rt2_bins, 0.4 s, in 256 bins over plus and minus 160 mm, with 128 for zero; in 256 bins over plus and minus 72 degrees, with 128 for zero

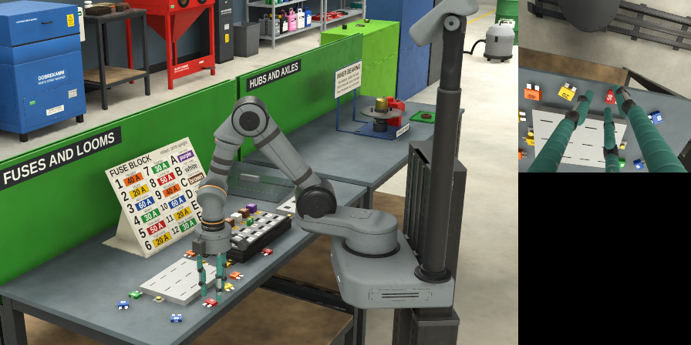R 477 -77 852, 0 1 -100, -36 93 1, 45. Base. Camera 426 1730 1875, -4 -94 -35, -100 4 0

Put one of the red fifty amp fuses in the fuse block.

0 128 128 115 127 127 129 245 128 128 128
